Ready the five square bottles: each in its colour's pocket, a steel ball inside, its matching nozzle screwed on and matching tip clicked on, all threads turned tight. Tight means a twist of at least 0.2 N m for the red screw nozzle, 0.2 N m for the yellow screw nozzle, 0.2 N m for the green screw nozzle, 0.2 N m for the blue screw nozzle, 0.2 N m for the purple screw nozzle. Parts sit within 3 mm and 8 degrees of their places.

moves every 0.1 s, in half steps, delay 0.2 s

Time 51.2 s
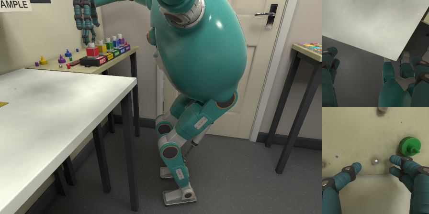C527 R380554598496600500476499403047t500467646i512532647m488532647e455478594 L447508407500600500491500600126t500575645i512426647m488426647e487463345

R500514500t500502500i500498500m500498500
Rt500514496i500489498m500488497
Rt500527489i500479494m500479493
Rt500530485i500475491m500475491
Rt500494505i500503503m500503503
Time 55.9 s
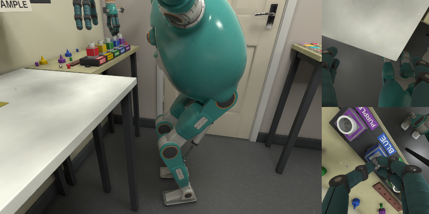C527 R431531554500600500567500426004t500490645i512511647m488511646e483473607 L447508407500600500491500600126t500575645i512426647m488426647e487463345

Rt500498500i500503500m500503500
R500500500500498500500t500497500i500504500m500504500
Rt500492500i500508500m500509500
R497496503500502500500t500490500i500508500m500509500
R492492510501506502500
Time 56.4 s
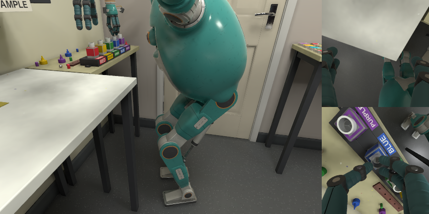C527 R431531554500600500567500426011t500486645i512515647m488514646e483473606 L447508407500600500491500600126t500575645i512426647m488426647e487463345

R483492529501514502500t500496501
R470496550500524500500
R460508567500532500500
R453520577501536502500
R449526580501538502500
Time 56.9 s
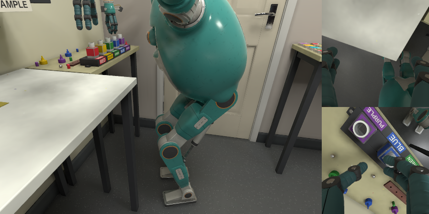C527 R427530560500600500559500419028t500477646i512522647m488522646e485474607 L447508407500600500491500600126t500575645i512426647m488426647e487463345

R449528580501540502500
R451528580501540502500
R452528582501538502500
R452528582501538502500
R449528580501540504500
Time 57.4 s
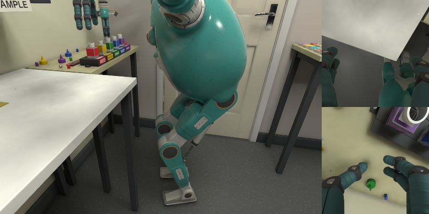C527 R412537585499600500522500402028t500477646i512522647m488522646e484474607 L447508407500600500491500600126t500575645i512426647m488426647e487463345

R449526580501540504500
R451526580499538502500e460498484
R451528578499538502500
R447524581501540504500
R453528579501538502500
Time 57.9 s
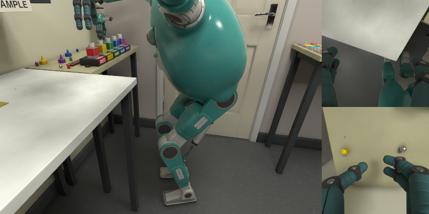C527 R399545607497600500485499401028t500477646i512522647m488522646e475475604 L447508407500600500491500600126t500575645i512426647m488426647e487463345

R457526570501534502500
R466518551501526502500
R480510532501516502500
R492504515
R497502505
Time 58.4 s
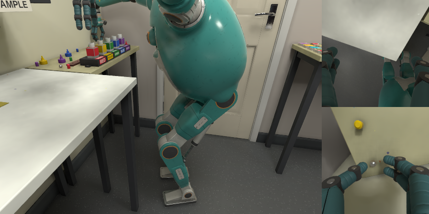C527 R388551625497600500457499410028t500477646i512522647m488522646e459480597 L447508407500600500491500600126t500575645i512426647m488426647e487463345

hold
hold
R501512502t500505500i500495500m500496500
R501526504t500506500
R501528502t500506500i500494500m500496501
R500522500t500506500i500494500m500496501
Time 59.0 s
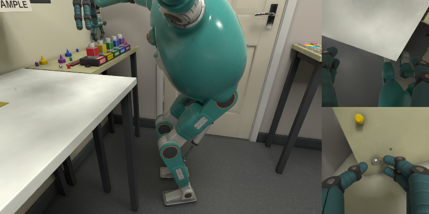C527 R387552627496600501455499411028t500477646i512522647m488522646e456482596 L447508407500600500491500600126t500575645i512426647m488426647e487463345

R500514500t500506500i500494500m500495500
Rt500506500i500494500m500494500
Rt500506500i500494500m500494500
Rt500503500i500494500m500494500
Rt500502499i500498499m500498499
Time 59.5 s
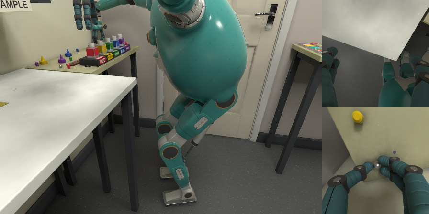C527 R387557627496600501455499411009t500487646i512512647m488514647e456484596 L447508406500600500491500600126t500575645i512426647m488426647e487463345

Rt500506497i500496498m500496498
R500498500t500509496i500495497m500494497
R501492498t500510495i500493497m500493497
R509486489500494500500
R521480478500484500500t500509496m500493497
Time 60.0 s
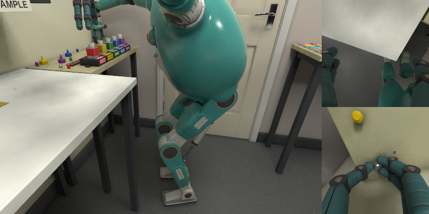C527 R387557627496600501455499411005t500489646i512510647m488512647e456484596 L447508407500600500491500600126t500575645i512426647m488426647e487463345

R539470462502468499500
R555460443501454498500
R565454433501448498500
R567450428501444498500
R567450428501444498500
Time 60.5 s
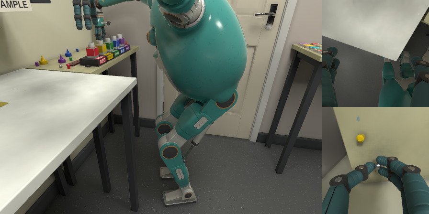C527 R395550618496600501476500403004t500490645i512510646m488512647e468477602 L447508407500600500491500600126t500575645i512426647m488426647e487463345

R567450428499444496500
R569452427499442496500
R569452427499442496500
R571456425499442496500e542512509
R569462425499444496500e535514507
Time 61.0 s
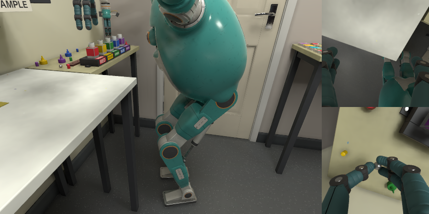C527 R414537598497600501529502404004t500490645i512510646m488512647e489475608 L447508407500600500491500600126t500575645i512426647m488426647e487463345

R565478428499446496500e528512505
R561496436498450494500
R545506452499462496500
R528510472499476498500
R513508486
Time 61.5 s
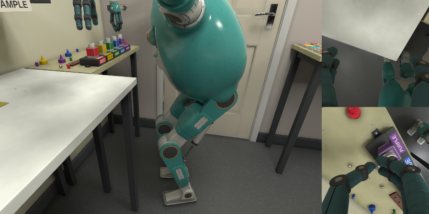C527 R432529579499600501573501431004t500490645i512510646m488512647e499478610 L447508407500600500491500600126t500575645i512426647m488426647e487463345

R503504495
R500502500498500499500
R498500501
hold
Rt500507497
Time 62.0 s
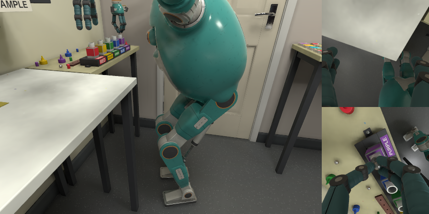C527 R435530575500600500580500440004t500490645i512510646m488512647e501479610 L447508407500600500491500600126t500575645i512426647m488426647e487463345

Rt500498502i500503502m500502501
Rt500475507i500517504m500518504
Rt500450505i500545505m500544505
Rt500448500i500551501m500546502
Rt500463495i500537498m500541496
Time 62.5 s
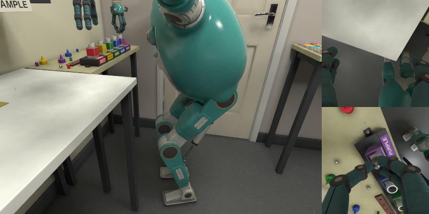C527 R435530575500600500580500440008t500488647i512511648m488514647e500479610 L447508407500600500491500600126t500575645i512426647m488426647e487463345

Rt500479494i500526494m500525494
Rt500489496
Rt500493498i500509497
Rt500496499
hold
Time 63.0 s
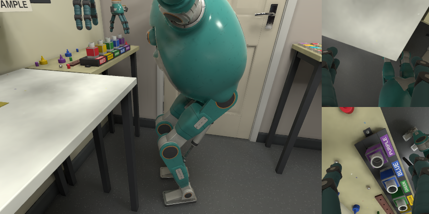C527 R435530575500600500580500440126t500427647i512570648m488571648e500479610 L447508407500600500491500600126t500575645i512426647m488426647e487463345

Rt500506500i500497500m500497500
R496500501502502499500t500514500i500489500m500489500
R491500505502504499500i500489499m500489499
R481500507500510500500t500509499i500490499m500490499
R474500509500514500500t500507499i500490499m500490499
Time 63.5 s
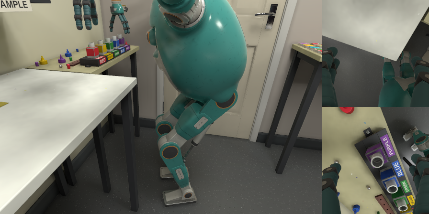C527 R435530575500600500579500439121t500431647i512568647m488568647e500479610 L447508407500600500491500600126t500575645i512426647m488426647e487463345

R470500512500516500500t500506500i500488500m500488500
R468500513500516500500t500506500i500488500m500488500
R468500513500516500500t500506500i500488497m500488497
R468500513501518502500t500507500i500488492m500488492
R466500513501518502500t500508500i500487487m500486486
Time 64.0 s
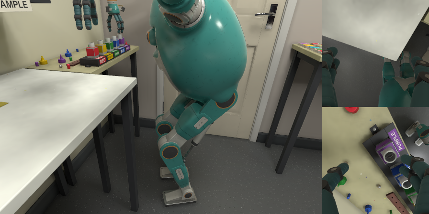C527 R429530577500600500572500431093t500442646i512552646m488552646e495477610 L447508407500600500491500600126t500575645i512426647m488426647e487463345

R466500511500516500500t500509498i500488487m500488487
R468504513500516500500t500509494i500489492m500489492
R468512513500516500500t500509491i500490497m500490497
R468528513500516500500t500510487i500494499m500494499
R468540513501516502500t500512489i500495500m500496500
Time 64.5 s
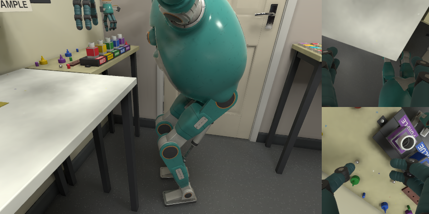C527 R420531581500600500560500420060t500454645i512531632m488531632e488475608 L447508407500600500491500600126t500575645i512426647m488426647e487463345

R468548513501518502500t500510493m500498500
R466552513501518502500t500507498i500498500
R466552513500516500500t500505500
R468552513500516500500t500501500m500499500
R470550510501516502500t500503500
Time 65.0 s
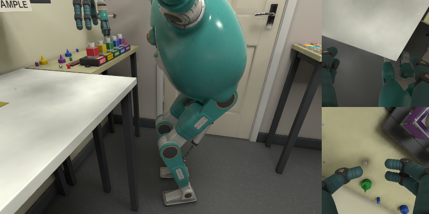C527 R411540585500600500546500411035t500471629i512523631m488523631e481475606 L447508407500600500491500600126t500575645i512426647m488426647e487463345

R472546512501514502500
R479534508500510500500
R489520505500508500500
R494508502
R498502501
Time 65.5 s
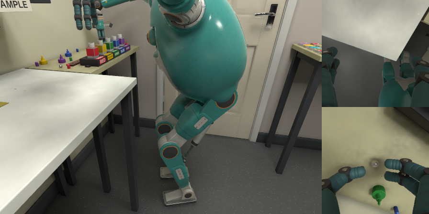C527 R402554588500600500532500405029t500476630i512522631m488522631e472476604 L447508407500600500491500600126t500575645i512426647m488426647e487463345

hold
hold
R502514499t500504500i500495500m500495500
R502526499e493498496
R500528500t500504500i500495500m500495500
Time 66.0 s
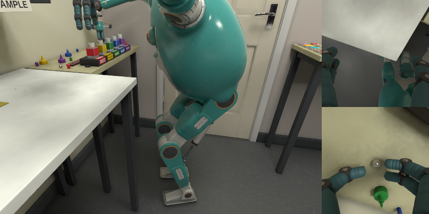C527 R401556588500600500530500405029t500476630i512522631m488522631e471477603 L447508407500600500491500600126t500575645i512426647m488426647e487463345

R500520500t500504500i500495500m500495500
R502514501i500495500m500495500
Rt500503500i500495500m500495500
Rt500504500i500495500m500495500
Rt500504500i500495500m500495500
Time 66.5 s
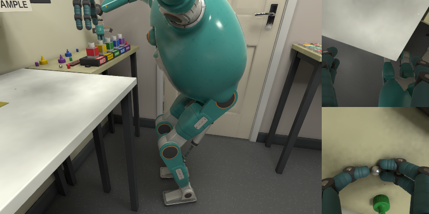C527 R402562588500600500531500405015t500482630i512514631m488514631e470477603 L447508407500600500491500600126t500575645i512426647m488426647e487463345

Rt500505500i500495500m500495500
Rt500499500i500494500m500500499
R500494500t500501498i500499499m500499499
R499488498t500503497i500499498m500497498
R505484488500496500500t500505497i500499498
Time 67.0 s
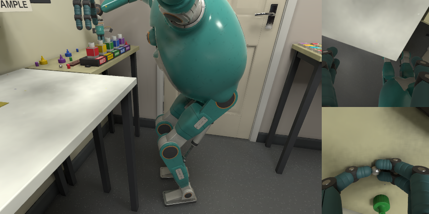C527 R402561589500600500531500405007t500485631i512508632m488510631e470477603 L447508407500600500491500600126t500575645i512426647m488426647e487463345

R512480476500492500500
R520468453500488500500i500498499m500496499
R528456434500484500500
R535448422500480500500i500497499
R538446419500478500500m500496498
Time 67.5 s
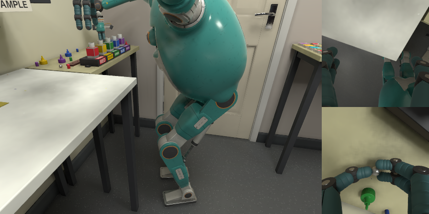C527 R405555581500600500537500407006t500486629i512508630m488509631e472476603 L447508407500600500491500600126t500575645i512426647m488426647e487463345

R537446417500478500500
R537446417499478498500t500505498i500497498
R537446417499478498500m500495497
R537450417499478498500
R537462417499478498500e471478479
